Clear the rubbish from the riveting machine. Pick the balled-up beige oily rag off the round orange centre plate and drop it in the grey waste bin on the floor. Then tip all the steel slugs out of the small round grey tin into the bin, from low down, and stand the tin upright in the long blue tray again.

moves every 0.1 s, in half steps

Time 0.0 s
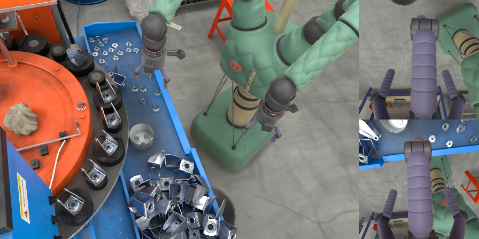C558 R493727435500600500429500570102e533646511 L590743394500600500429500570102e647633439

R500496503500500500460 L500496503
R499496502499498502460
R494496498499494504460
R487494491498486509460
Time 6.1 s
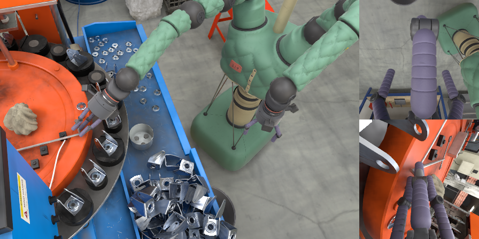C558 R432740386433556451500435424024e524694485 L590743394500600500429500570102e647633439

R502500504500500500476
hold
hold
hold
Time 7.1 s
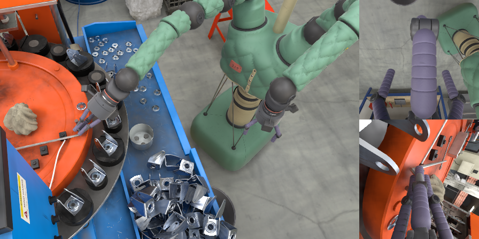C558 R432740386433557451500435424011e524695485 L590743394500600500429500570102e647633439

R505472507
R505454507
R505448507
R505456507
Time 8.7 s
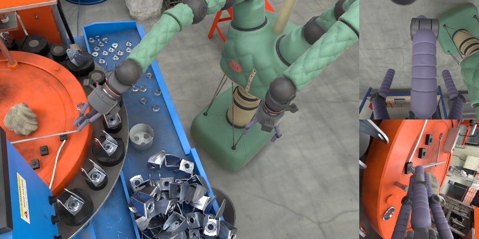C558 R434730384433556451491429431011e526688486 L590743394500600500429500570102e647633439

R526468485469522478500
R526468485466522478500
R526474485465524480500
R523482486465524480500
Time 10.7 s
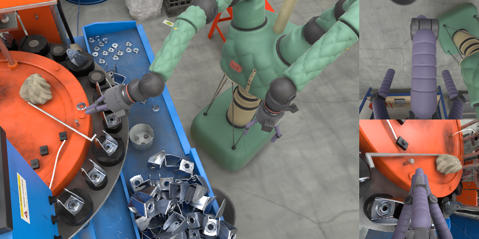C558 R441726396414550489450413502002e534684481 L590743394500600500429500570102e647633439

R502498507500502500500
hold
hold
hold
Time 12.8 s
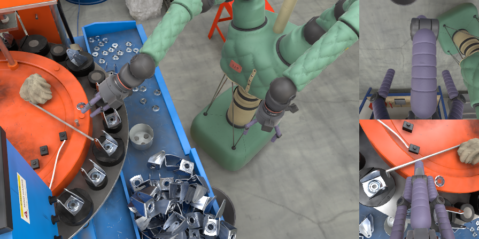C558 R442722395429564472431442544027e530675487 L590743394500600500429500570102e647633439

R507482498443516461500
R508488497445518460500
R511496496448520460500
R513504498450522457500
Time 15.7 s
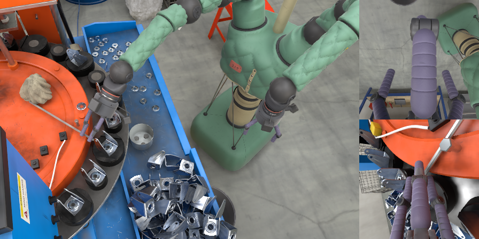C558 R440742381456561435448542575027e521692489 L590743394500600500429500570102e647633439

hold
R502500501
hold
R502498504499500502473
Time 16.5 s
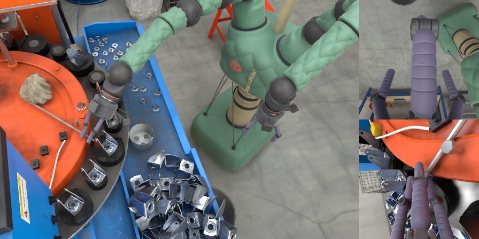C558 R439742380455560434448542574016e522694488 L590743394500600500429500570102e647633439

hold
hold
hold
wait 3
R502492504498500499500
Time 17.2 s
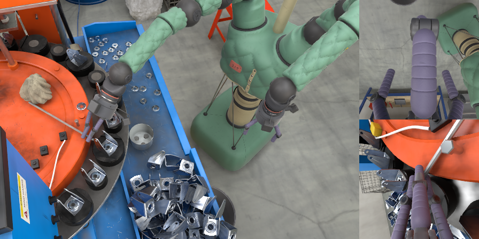C558 R439742380455561434448542574013e522694488 L590743394500600500429500570102e647633439

R502486504
R502476504493498496500
R500466506490496494500
R501454508487492491500
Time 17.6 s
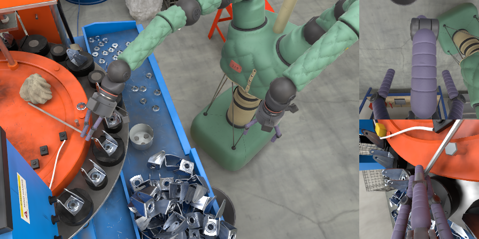C558 R439740380457560432448545572013e521694489 L590743394500600500429500570102e647633439

R504446511485490490500
R508442512486486488500
R514442515488484487500
R520444517489480488500
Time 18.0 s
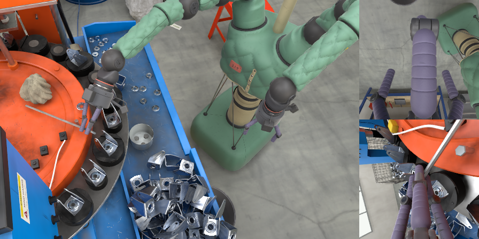C558 R440732381466557425447554565013e519690492 L590743394500600500429500570102e647633439

R523446520491476489500
R524452524495474493500
R524458524497472497500
R526464525500472503500
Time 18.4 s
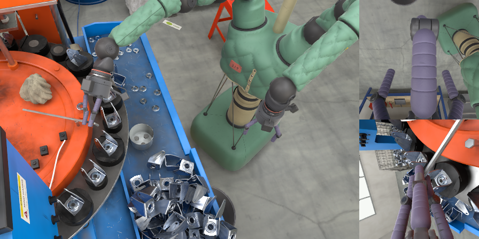C558 R443724384479555419442559556013e517685496 L590743394500600500429500570102e647633439

R526470525505472507500
R523474525506474508500
R522478524506476508500
R516482519503482505500
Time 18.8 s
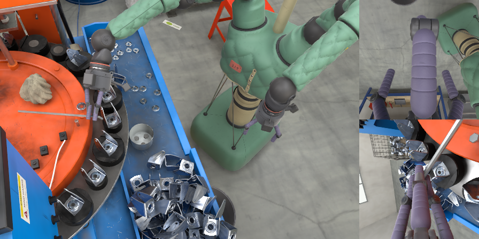C558 R447720388490557419431555547013e516683499 L590743394500600500429500570102e647633439

R512486513502488504500
R508490509
R506494505502496501500
hold
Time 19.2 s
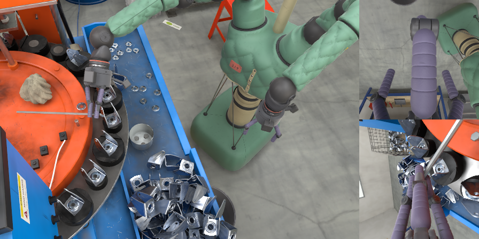C558 R447719389493558419428554544013e515683499 L590743394500600500429500570102e647633439

hold
hold
R503496505
hold
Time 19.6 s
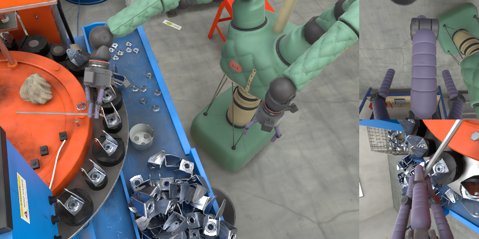C558 R447719389493558419428554544013e515684499 L590743394500600500429500570102e647633439

hold
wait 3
R505496504
hold
hold
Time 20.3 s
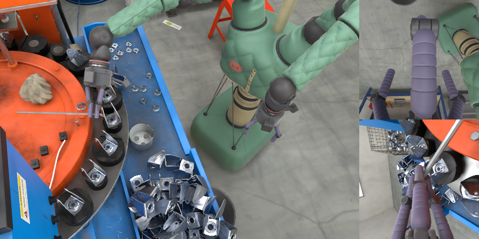C558 R448719389493558419428554544013e515683499 L590743394500600500429500570102e647633439

hold
R508496507
R511494509500498503500
R519490514500492503500
R527488521500488503500
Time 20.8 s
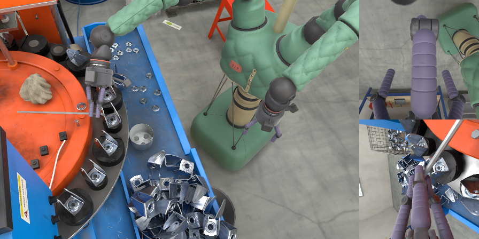C558 R449719390494558419427553543013e516680500 L590743394500600500429500570102e647633439

R536484526500482503500
R545482534503478503500 L500496503500500500460
R555478540503474505500 L497492503500504500460
R564476545503470505500 L493486505500508500460
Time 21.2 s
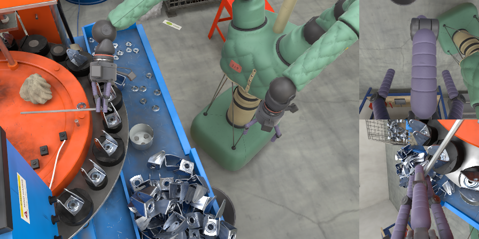C558 R455717394502559419422552536013e516672505 L589742394500600500429500570102e647633439

R570476550503468505500 L485476505498516499500
R573476553503466503500 L476466506497526497500
R579478553503466503500 L464452508497536497460
R580480554503466503500 L457442510497544497464
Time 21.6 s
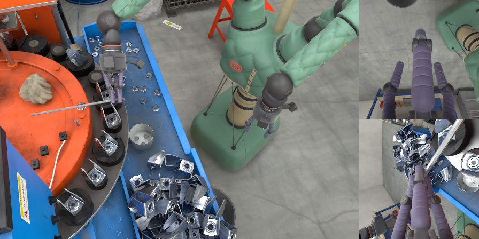C558 R466713402515560421416549522013e517663512 L586738395501600499438501579056e646632440

R586484553503468503500 L450434512497550497500
R588484555503468503500 L447430512497552497500
R590488555503470503500 L446428514495554496500
R592490556503470503500 L444426512495554496500
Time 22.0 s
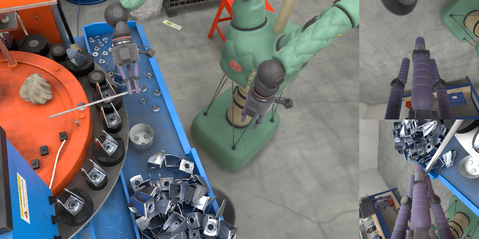C558 R480711410527561426413548508013e521654519 L578728396502600497463504593040e643630443

R593492554503470503500 L443424514497556495500
R593492554503470503500 L441424513498556496500
R593492554503472503500 L440424514498556496500
R593494554503474503500 L440426514498554496500
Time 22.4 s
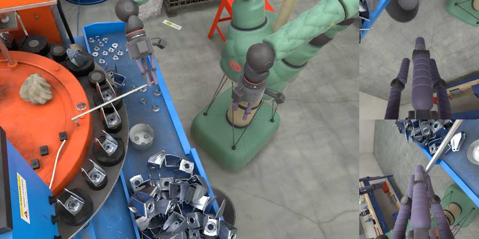C558 R494711419537563432412546494013e525646525 L568716398504600494494506600040e638629444

R593494554503474503500 L437430517498554496500
R593496554503474503500 L433436519500554494500
R592498553503476503500 L428448522501554493500
R592498553502476501500 L424456524501554493500
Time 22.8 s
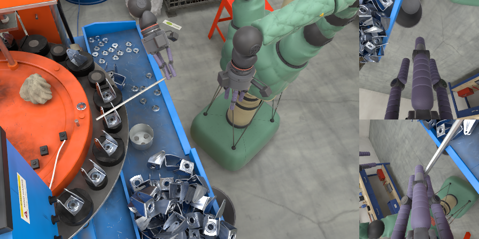C558 R507710426545564438412545484013e530640531 L559706400505600493520506598040e631630445

R589500553502478501500 L421466527501554490500
R586498551502478501500 L417470529501554490500
R578498547502480501500 L414474532504554490500
R571498540502482501500e518476519 L410478533504554490500
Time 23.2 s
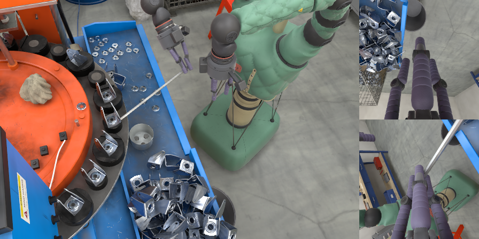C558 R523711435552565445415545473013e535635536 L544700405508599491552503585040e619634446

R558498534502486501500 L410482533505554491500
R547498528502488501500 L409488535505554491500
R534498519 L411498539506554490500
R524498513 L411506542506554490500
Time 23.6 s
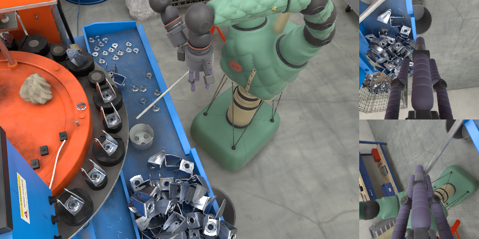C558 R531711440555566449417545467013e538632539 L529698410512599491576497565040e603641448

R515496507500498500500 L412518543506552490500
R507496504 L418526543508550491500
L426526539507544492500
L439524534505538494500
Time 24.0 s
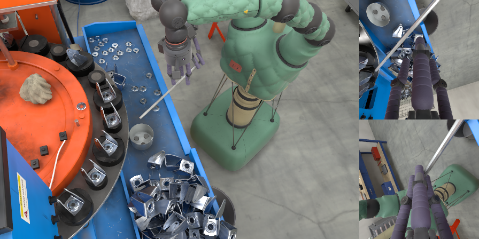C558 R532711441556566450417545467013e538631540 L516702416515599492589490544040e587653451

L456516526504528495500
L473512519503518497500
hold
hold
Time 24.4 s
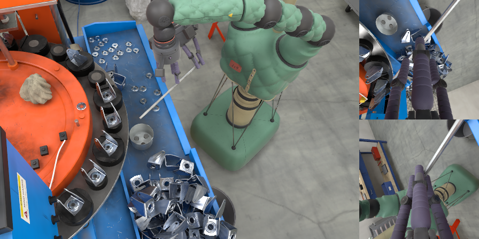C558 R532711441556566450417545467013e538631540 L508705420516598492595487530040e579661454

hold
hold
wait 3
R503498497 L507496501
hold
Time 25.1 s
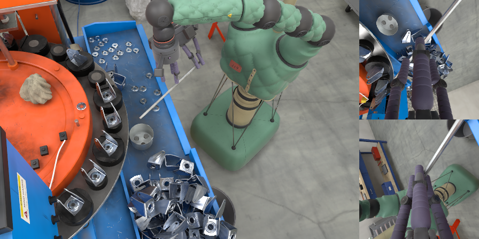C558 R532711441556566450417545467013e538632540 L508705420516598492595487529040e579661454

hold
hold
hold
L506502500
L508510499
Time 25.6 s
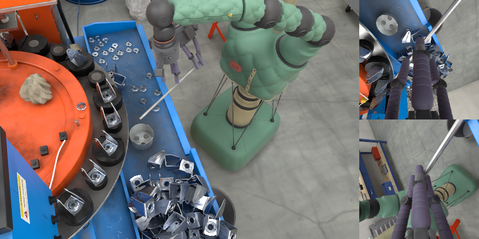C558 R532711441556566450417545467013e538632539 L508705420516598492595487529040e580661454

R503496500 L510522498503502500500
L512532495
L512544495504502498500
L512548495
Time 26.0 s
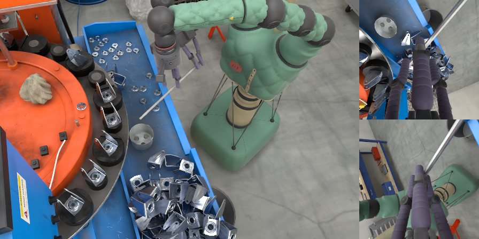C558 R532711441556566450417545467013e538632539 L509711420517598493595486528040e582659453

L512544495
L511538496
L510528498
L508518499
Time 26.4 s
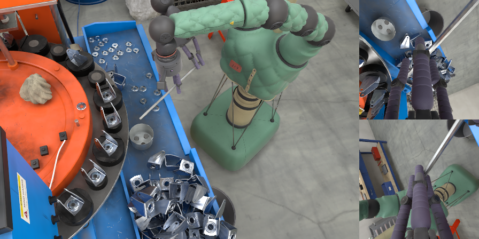C558 R532711441556566450417545467013e538632539 L510717419517598493595485528040e583658451

L506510500
hold
hold
L504498501500500500460
hold
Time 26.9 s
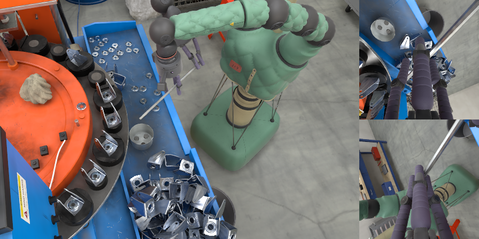C558 R532711441556566450417545467013e538632539 L510719419517598493595485528040e584658451

hold
hold
L503496500
hold
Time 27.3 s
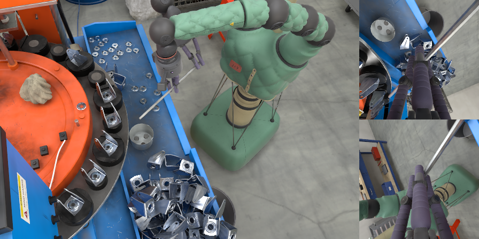C558 R532711441556566450417545467013e538632539 L511719419517598493595485528013e584658451

hold
hold
hold
R504496501500500500517
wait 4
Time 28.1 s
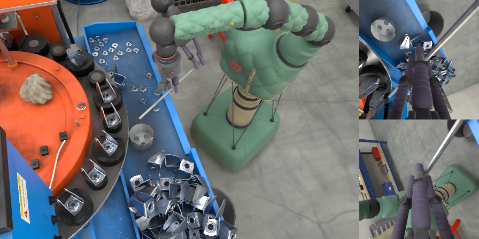C558 R532711441556566450417545467025e538632539 L510719419517598493595485528013e583658451

R503498500
R502498501
R497494503
R493488508
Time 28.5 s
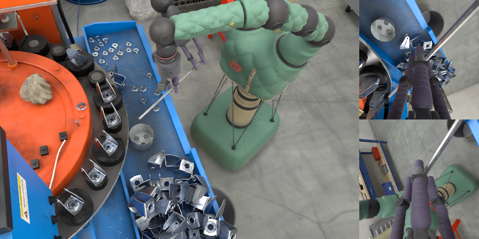C558 R532711441556566450417545467030e538632540 L510719419517598493595485528013e583658451

R487476515
R480468523 L504496501502500501500
R472458529500498503500 L503496503503500503500
R468454533499496504500 L502496501506498505500
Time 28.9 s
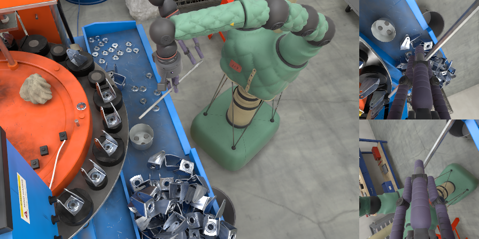C558 R528706444556566450417544466030e538631542 L510719419517598494595485528013e584658451

R470456532498494511500 L497496500509498511500
R475462532497490516500 L494494500514496515500
R485468527495486524500 L489492501521494521500
R490474523494482532500 L486492501527494526500
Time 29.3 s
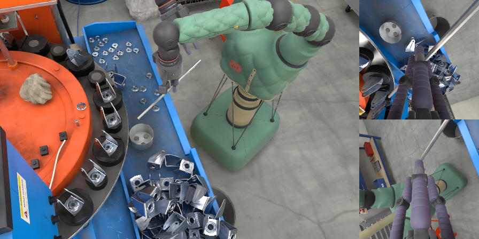C558 R524701449553569451416538462030e540629546 L509718419510599501595490529013e586657448

R496478520493480536500 L483492501533492532500
R497480519493478539500 L480490501538492536500
R497480519492478540500 L479490503539490537500
R497480519492478540500 L477488502541490538500
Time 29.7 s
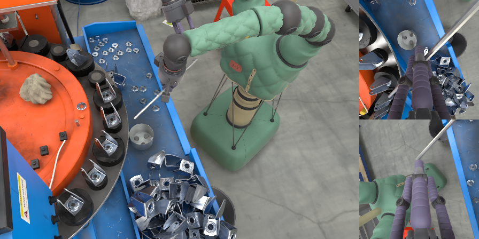C558 R522698452542578453415515449030e544626550 L505717419489597523595503533013e591656443

R497480519492478540500 L477488502541490538500
R497480519492478540500 L477490502541490538500
R497480519492478540500 L476490500541488538500
R499480520493478539500 L477490499541488538500
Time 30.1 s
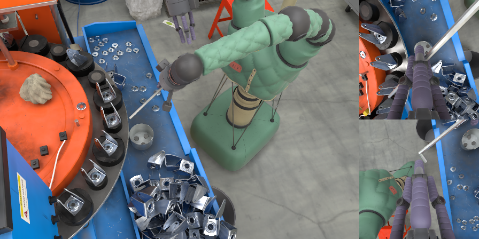C558 R522695455529584454421494439030e549624555 L501716420468585543591514540013e596656437

R497480519493478539500 L477488499541488538500
R497480519493476539500 L479488500541488538500
R497480519492476540500 L477490502541488538500
R497478519492476540500 L479488500541486538500
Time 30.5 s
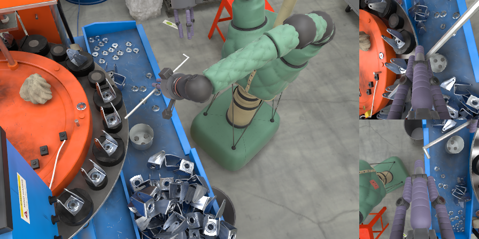C558 R521692458517587453433475430030e554622560 L497715420449564557584522550013e600658431

R497480519493478539500 L479488500539486537500
R496478517493478539500 L479488500539486537500
R495480512496476539500 L479488500539486537500
R492478506497474540500 L479490500541486538500
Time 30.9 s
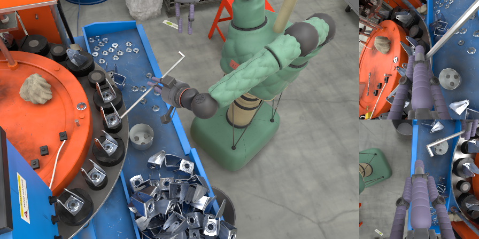C558 R520689461504587451450459423030e558621566 L493714419434539564575526561013e603662427

R489478501498474538500 L479488497541486538500
R485478495498474538500 L477490499541486538500
R484480491498474538500 L479488497539486537500
R485480490498474538500 L479490500539486537500
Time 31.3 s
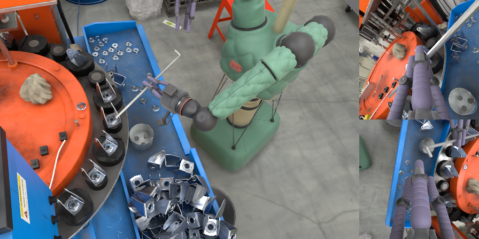C558 R517686460493586450472450418030e560621568 L489713419424510564564526572013e602668424

R485478490498474538500 L480490499539484537500
R485478490500474537500 L480488499541484535500
R484478488500472537500 L480490499541484535500
R484480488500472537500 L480488499541484535500
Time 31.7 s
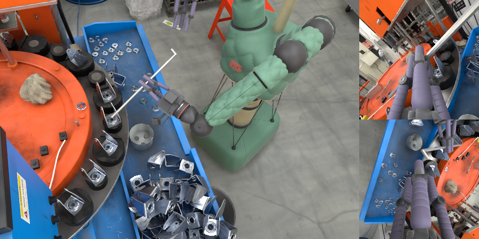C558 R514683458483584448495446416030e560621569 L485711419420480557553520582013e599676423

R484480488498474538500 L482492500538486536500
R485482487498474536500 L484490500535486533500
R486486485498478533500 L487494499529488528500
R486494483498482527500 L490492499524490521500
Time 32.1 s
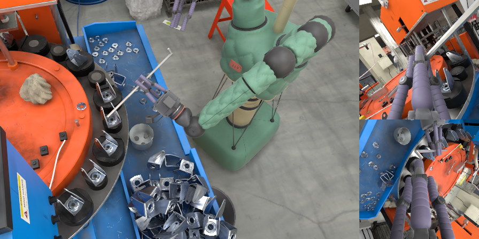C558 R511681455474579444518447417030e561621569 L482711419422457545544512589013e594685424

R486508480499488520500 L494494498517492514500
R487518475499492513500 L497496500512496510500e483518501
R487526475
R490526478
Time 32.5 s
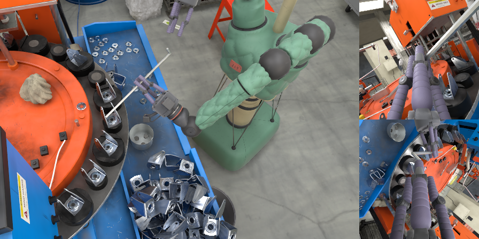C558 R508685451472577443525448418030e560621567 L481710418423450540541509591013e591688425

R493520483
R496514489 L503494503
hold
hold
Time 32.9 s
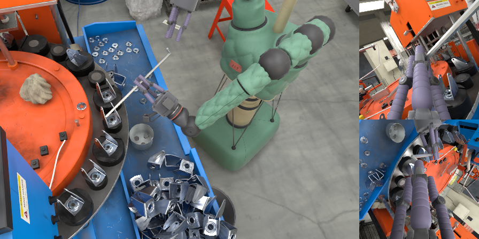C558 R507687449472577443525448418030e558621564 L481710418423449540541509591013e591687425

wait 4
L502496501
hold
hold
R503500497 L502494501
R502506494498500499500
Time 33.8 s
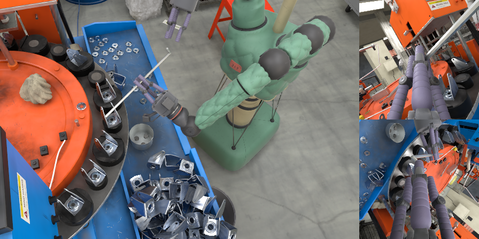C558 R507688449471577443525448418030e558622563 L481710418423449540541509591013e591688425

R499514489498502496500
R496522483498504496500
R494526479498504496500
R494530476
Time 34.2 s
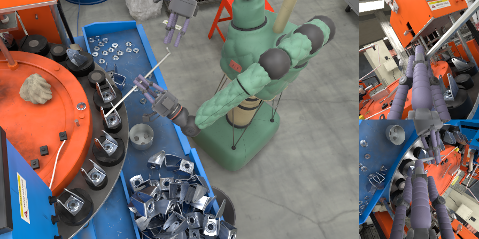C558 R506692446472577443523447418030e556622560 L481710418423449540541509591013e591687425

R493528478498502499500
R493522481
R496516486
R498510490
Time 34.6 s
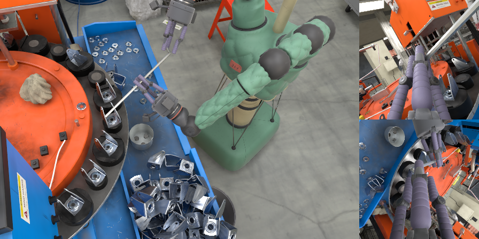C558 R505696443472577442522447418030e554623556 L481710418423449540541509591013e591687425

hold
R501500498
hold
R502498501500500500470
hold
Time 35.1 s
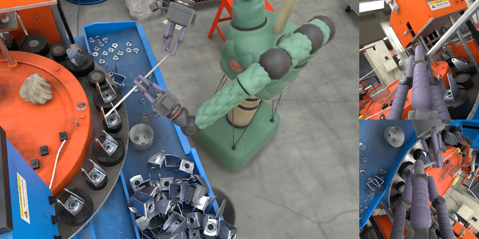C558 R505696443472577442522447418030e554623555 L481710418423449540541509591013e591687425

hold
hold
hold
hold
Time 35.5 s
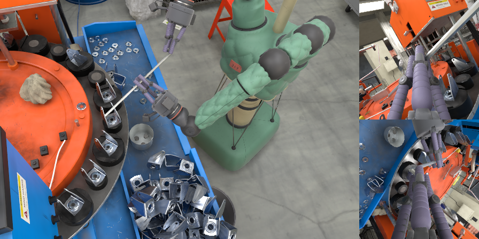C558 R505696442472577442522446418010e554623555 L481710418424449540541509591013e591687425

hold
hold
L502498501500500500529
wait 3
L503496500
hold
